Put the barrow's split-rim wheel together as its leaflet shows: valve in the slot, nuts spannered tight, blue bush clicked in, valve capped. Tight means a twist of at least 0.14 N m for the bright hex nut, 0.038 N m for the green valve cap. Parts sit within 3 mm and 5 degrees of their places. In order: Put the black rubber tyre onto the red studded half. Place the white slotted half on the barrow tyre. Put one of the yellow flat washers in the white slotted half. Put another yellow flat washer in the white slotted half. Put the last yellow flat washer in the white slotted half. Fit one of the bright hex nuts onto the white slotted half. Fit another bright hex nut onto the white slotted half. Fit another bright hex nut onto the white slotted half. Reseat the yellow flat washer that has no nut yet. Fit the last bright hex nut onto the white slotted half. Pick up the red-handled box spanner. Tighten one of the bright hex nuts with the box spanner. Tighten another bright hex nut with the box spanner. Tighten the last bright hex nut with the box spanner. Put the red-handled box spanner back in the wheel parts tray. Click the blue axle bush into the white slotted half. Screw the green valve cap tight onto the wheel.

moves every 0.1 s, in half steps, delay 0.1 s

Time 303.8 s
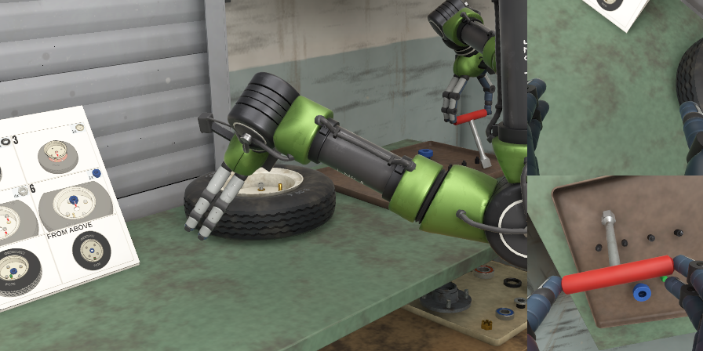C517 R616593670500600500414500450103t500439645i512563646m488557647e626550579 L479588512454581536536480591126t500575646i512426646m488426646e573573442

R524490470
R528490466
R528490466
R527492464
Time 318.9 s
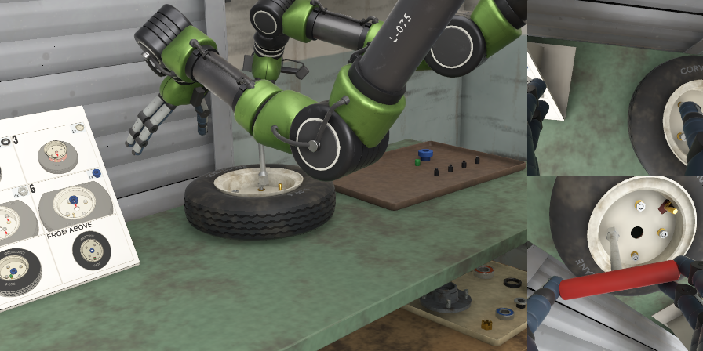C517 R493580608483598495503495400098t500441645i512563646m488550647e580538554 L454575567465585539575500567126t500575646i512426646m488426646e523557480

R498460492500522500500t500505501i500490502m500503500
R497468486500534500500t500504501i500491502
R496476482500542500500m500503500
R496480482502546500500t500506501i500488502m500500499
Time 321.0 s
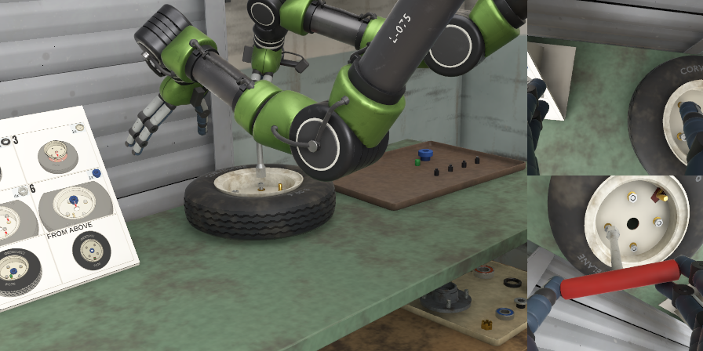C517 R493576608479598496495495400096t500442645i512563645m488547647e579538553 L454575567465585539575500567126t500575646i512426646m488426646e523557480

R504518499t500504501i500489502m500505500
R504514499t500504501i500490502m500504500
R504512499t500504501m500503500
hold
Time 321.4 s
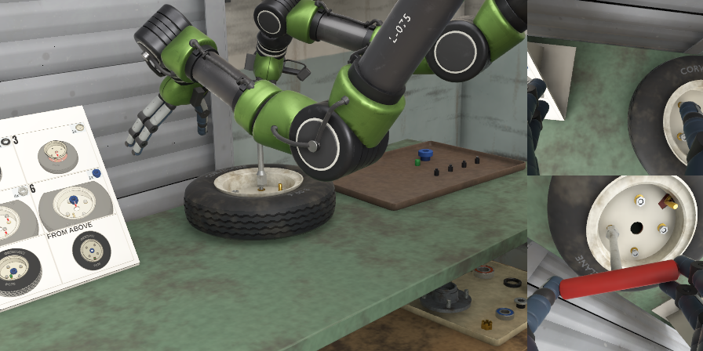C517 R493580608478597495502495400100t500441645i512563646m488552647e581540553 L454575567465585539575500567126t500575646i512426646m488426646e523557480

Rt500508501i500486502m500498500
Rt500511501i500484502m500495500
Rt500514501i500483502m500494500
Rt500512501i500485502m500496500
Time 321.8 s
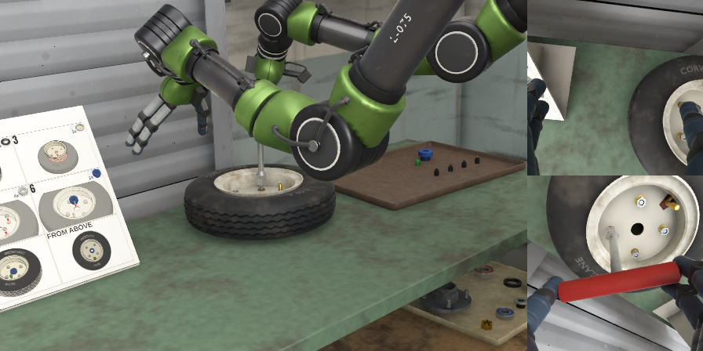C517 R493581608478597495501495400099t500441645i512562646m488552647e581540553 L454575567464585539575500567126t500575646i512426646m488426646e523557480

Rt500508501i500487502m500501500
R502498500t500505501i500489502m500504500
R502494500t500504501i500490502m500505500
R502490500500490500500t500504501
R500492500500470500500t500504501i500491502m500503500
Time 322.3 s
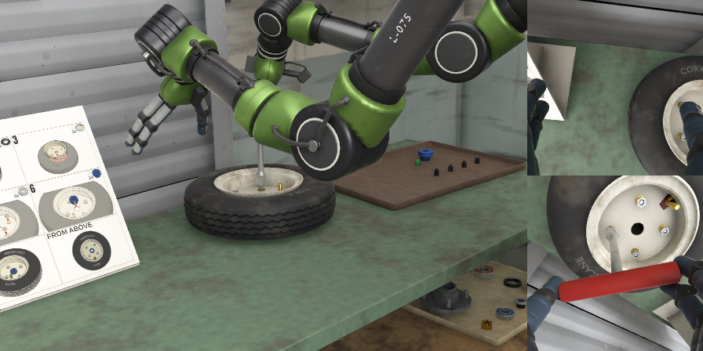C517 R493581608478597495502495400100t500441645i512563646m488552647e581540553 L454575567465585539575500567126t500575646i512426646m488426646e523557480

R500494500500474500500t500506501i500488502m500500499
R502496498500500500500t500510501i500485502m500497500
R504496497500532500500t500514501i500482502m500493500
R505496495500552500500
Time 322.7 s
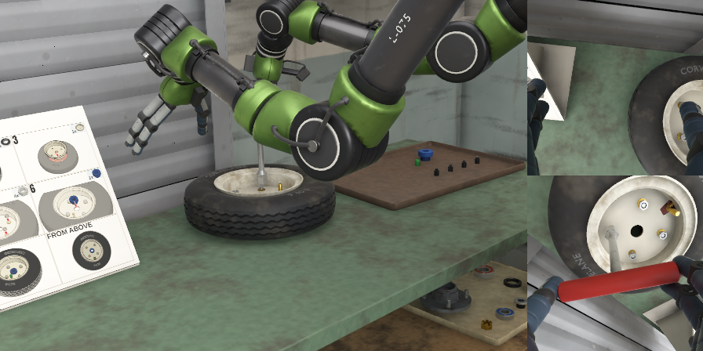C517 R493580608479598493510495401099t500441645i512562646m488552647e582540554 L454575567465585539575500567126t500575646i512426646m488426646e523557480

Rt500511501i500486501m500498500
R506498499502504500500t500508501i500487501m500502500
R504498501502470500500t500506501i500489502m500504500
R504498501500448500500t500505501i500489502m500505500
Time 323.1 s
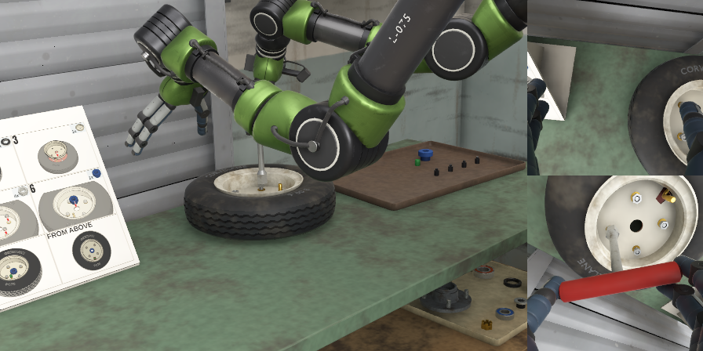C517 R493580608478598497494495400097t500442645i512563645m488549647e580539553 L454575567465585540575500567126t500575646i512426646m488426646e523557480

R505496503t500504501i500490502m500504500
R505496503500496502500m500503500
R504496501500530502500
R504498499500552502500t500508501i500486502m500498500
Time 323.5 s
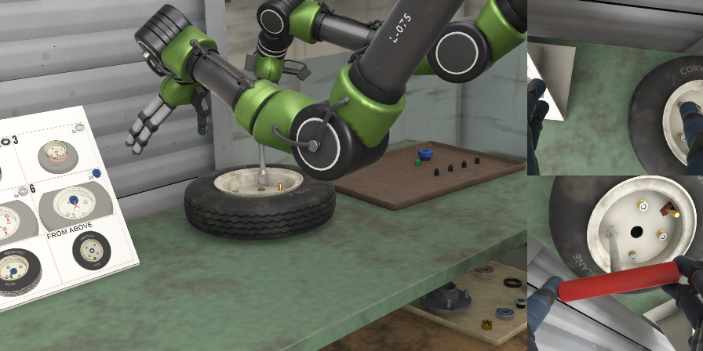C517 R493580609479598493509495401101t500440645i512563646m488553647e582540554 L454575567464585539575500567126t500575646i512426646m488426646e523557480

R502498500t500512501i500484502m500495500
R500498500500504500500t500514501i500482502m500493500
R500498500500480500500i500484502m500495500
R502498500t500510501i500486502m500499500
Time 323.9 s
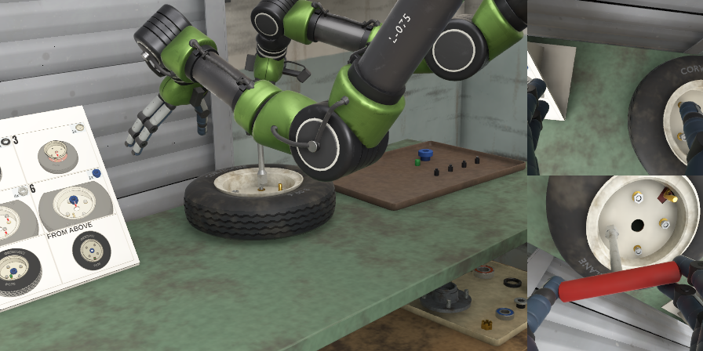C517 R493580608478597497494495400097t500441645i512563646m488548647e580539553 L454575567465585540575500567126t500575646i512426646m488426646e523557480

R506500499500486500500t500507501i500488502m500503500
R506504499t500505501i500489502m500505500
Rt500504501m500505500
R504504497i500490501
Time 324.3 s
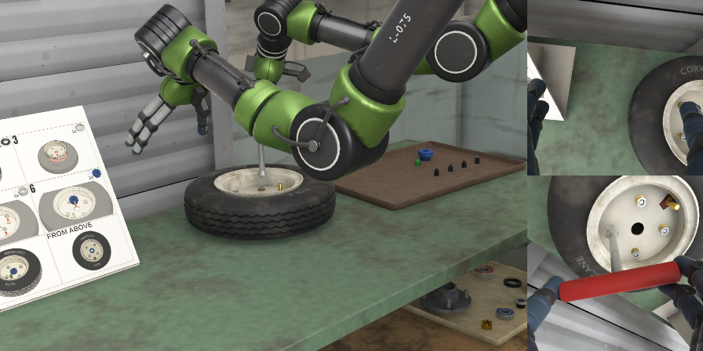C517 R493581609478597495502495400099t500441645i512563646m488551647e581540554 L454575567465585539575500567126t500575646i512426646m488426646e523557480

hold
Rt500508501i500487502m500499500
Rt500511501i500485502m500497500
hold
R502498500t500510501i500487502
R502482500t500507501i500488502m500501500
R502464498500504500500t500505501i500489502m500502500
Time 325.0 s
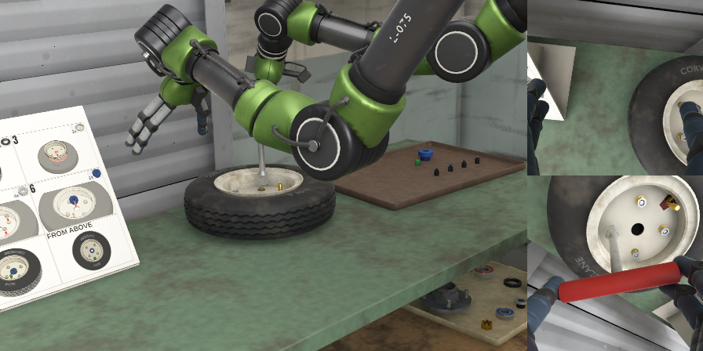C517 R493581608478597495502495400098t500441645i512563646m488550647e581540553 L454575567465585539575500567126t500575646i512426646m488426646e523557480

R501458494500516500500i500490502m500503500
R500464488500530500500t500504501m500503500
R499474484500540500500t500505501
R496480482500544500500t500508501i500486502m500499500
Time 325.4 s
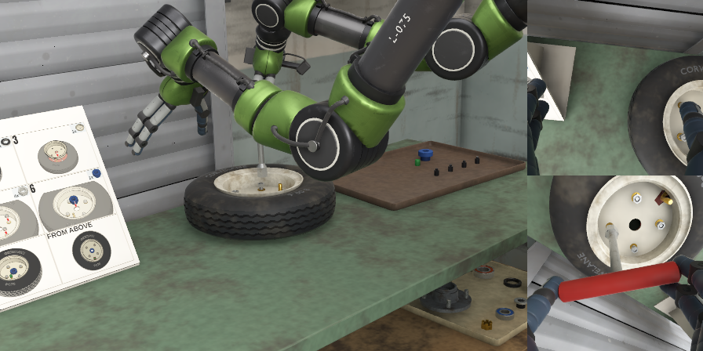C517 R493576608478597496495495400100t500440645i512563646m488552647e580539553 L454575567465585539575500567126t500575646i512426646m488426646e523557480

R494480483500546500500t500512501i500484502m500495500
R495480485500546500500t500516501i500481501m500492500
R497482484500548500500t500515501m500494500
R497482484500544500500t500511501i500485501m500499500
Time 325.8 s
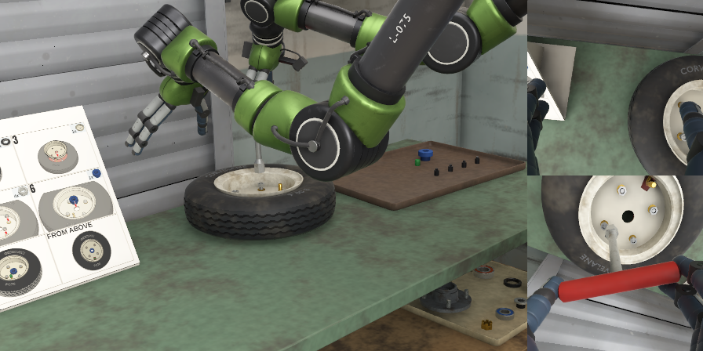C517 R491573605478597502471495405098t500441645i512562646m488549647e576535552 L454575567465585539575500567126t500575646i512426646m488426646e523557480

R500486488500532500500t500508501i500487502m500503500
Rt500506501i500488502m500505500
Rt500505501i500489502m500505500
R504498499500502498500t500504501m500504500
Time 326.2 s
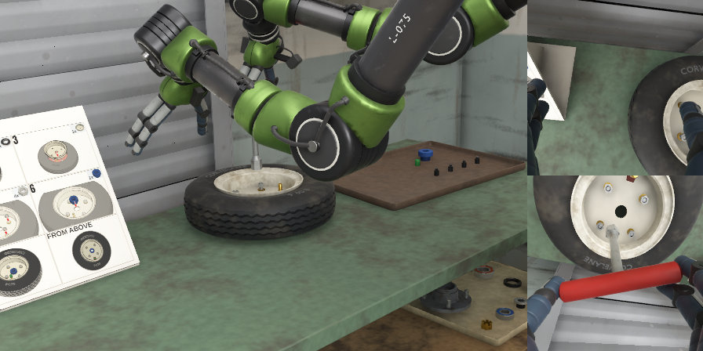C517 R491571604478597506453495412097t500442645i512563645m488549647e573532551 L454575567465585539575500567126t500575646i512426646m488426646e523557480

Rt500504501i500490502m500504500
Ri500491501
Rt500507501i500487502m500499500
R505502503500516502500t500511501i500485502m500495500
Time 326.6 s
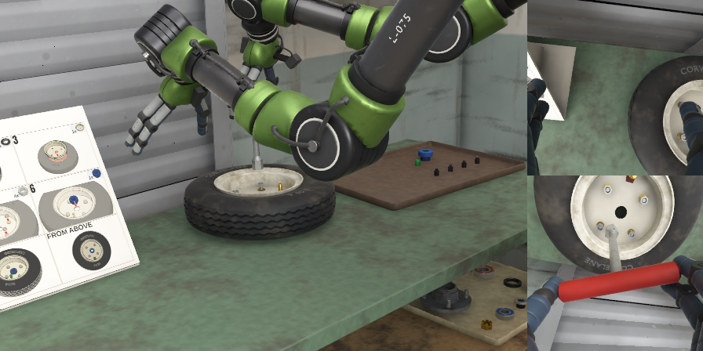C517 R491571604479598506452495413101t500440645i512563646m488554647e573531551 L454575567465585539575500567126t500575646i512426646m488426646e523557480

R511514512503542504500t500516501i500481502m500491500
R516524519503566505500m500493500
R519530525503582505500t500512501i500485502m500498500
R519532521503572504500t500508501i500487502m500503500
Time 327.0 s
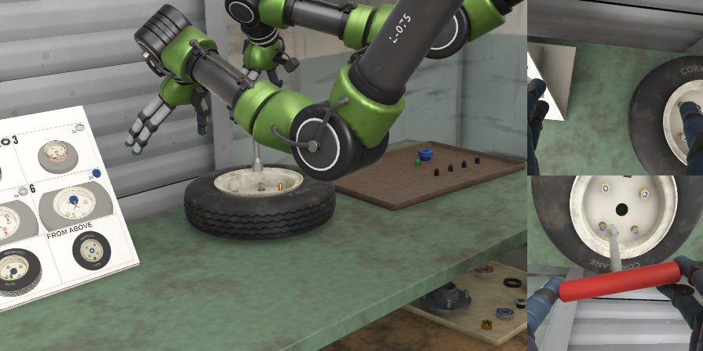C517 R491573605479597511438495422096t500442645i512563646m488547647e571529551 L454575567465585540575500567126t500575646i512426646m488426646e523557480

R515528513502548502500t500506501i500488502m500505500
R511524506t500505501i500489502m500506500
R508520500t500504501
R506514501i500490501m500504499
